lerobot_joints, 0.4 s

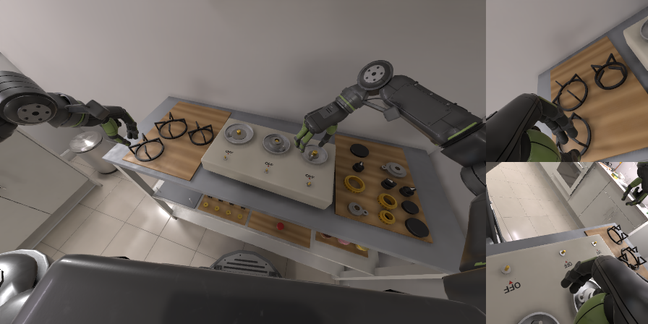R joints 82 45 -76 83 119 -86 -71, 473 -177 150, -2 0 -100, -32 95 0, 55, tips 15 12 124, 24 82 126, 6 82 125, -10 40 66, -21 39 60. L joints 72 93 -61 126 75 -67 37, 402 381 195, 0 0 -100, -100 -1 0, 13, tips 15 -33 124, 24 -61 125, 6 -61 125, -10 -40 66, -21 -39 59. Torso joints 432. Base. Camera 96 9 542, 59 6 -80, 10 -99 0
{"right_j1.pos": 81.8, "right_j2.pos": 44.8, "right_j3.pos": -76.1, "right_j4.pos": 82.5, "right_j5.pos": 118.8, "right_j6.pos": -86.0, "right_j7.pos": -71.0, "right_grip.pos": 57, "right_thumb_x.pos": 14.9, "right_thumb_y.pos": 11.7, "right_thumb_z.pos": 124.3, "right_index_x.pos": 23.6, "right_index_y.pos": 81.7, "right_index_z.pos": 125.6, "right_middle_x.pos": 6.2, "right_middle_y.pos": 82.0, "right_middle_z.pos": 125.3, "right_ring_x.pos": -9.6, "right_ring_y.pos": 40.1, "right_ring_z.pos": 66.1, "right_little_x.pos": -20.9, "right_little_y.pos": 38.6, "right_little_z.pos": 59.7, "left_j1.pos": 71.6, "left_j2.pos": 93.4, "left_j3.pos": -61.3, "left_j4.pos": 126.1, "left_j5.pos": 75.4, "left_j6.pos": -67.0, "left_j7.pos": 36.7, "left_grip.pos": 13, "left_thumb_x.pos": 15.2, "left_thumb_y.pos": -33.3, "left_thumb_z.pos": 124.3, "left_index_x.pos": 23.9, "left_index_y.pos": -60.7, "left_index_z.pos": 124.9, "left_middle_x.pos": 6.2, "left_middle_y.pos": -61.1, "left_middle_z.pos": 124.8, "left_ring_x.pos": -9.7, "left_ring_y.pos": -40.5, "left_ring_z.pos": 66.0, "left_little_x.pos": -21.4, "left_little_y.pos": -39.0, "left_little_z.pos": 59.5, "t1.pos": 431.9, "forward.pos": 0.0, "left.pos": 0.0, "turn_left.pos": 0.0}

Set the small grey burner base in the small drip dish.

{"right_j1.pos": 81.9, "right_j2.pos": 44.5, "right_j3.pos": -76.2, "right_j4.pos": 82.3, "right_j5.pos": 118.7, "right_j6.pos": -86.0, "right_j7.pos": -70.8, "right_grip.pos": 58, "right_thumb_x.pos": 15.0, "right_thumb_y.pos": 11.7, "right_thumb_z.pos": 124.4, "right_index_x.pos": 23.7, "right_index_y.pos": 81.9, "right_index_z.pos": 125.5, "right_middle_x.pos": 5.8, "right_middle_y.pos": 82.0, "right_middle_z.pos": 125.3, "right_ring_x.pos": -9.6, "right_ring_y.pos": 40.1, "right_ring_z.pos": 66.1, "right_little_x.pos": -21.5, "right_little_y.pos": 38.6, "right_little_z.pos": 59.9, "left_j1.pos": 71.5, "left_j2.pos": 93.5, "left_j3.pos": -61.4, "left_j4.pos": 125.9, "left_j5.pos": 75.5, "left_j6.pos": -66.8, "left_j7.pos": 36.5, "left_grip.pos": 13, "left_thumb_x.pos": 15.0, "left_thumb_y.pos": -33.8, "left_thumb_z.pos": 124.4, "left_index_x.pos": 23.9, "left_index_y.pos": -60.7, "left_index_z.pos": 124.9, "left_middle_x.pos": 6.2, "left_middle_y.pos": -61.2, "left_middle_z.pos": 124.7, "left_ring_x.pos": -9.7, "left_ring_y.pos": -40.5, "left_ring_z.pos": 65.3, "left_little_x.pos": -20.6, "left_little_y.pos": -39.0, "left_little_z.pos": 59.9, "t1.pos": 431.9, "forward.pos": 1.0, "left.pos": 6.7, "turn_left.pos": -1.6}
